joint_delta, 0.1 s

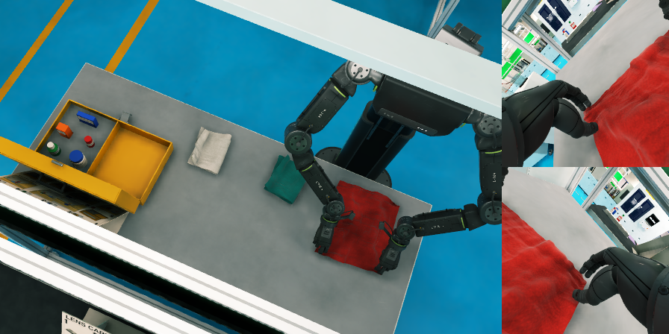R joints 48 23 -103 78 0 -47 95, 493 -63 33, 8 1 -100, 98 17 8, 30, tips 13 18 105, 20 60 105, 5 61 105, -8 34 55, -18 33 50. L joints 39 38 -92 87 -6 -50 96, 470 161 33, 8 0 -100, -100 -1 -8, 30, tips 12 -18 105, 20 -60 106, 5 -61 105, -8 -34 55, -18 -33 50. Torso joints 917. Base. Camera 1040 -245 1894, -36 -10 -93, -41 91 6

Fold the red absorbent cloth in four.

R484481503454484524509501t500500500i500500500m500500500r500500500l500500500 L490478503453487525509501t500500500i500500500m500500500r500500499l500500500 B500500500
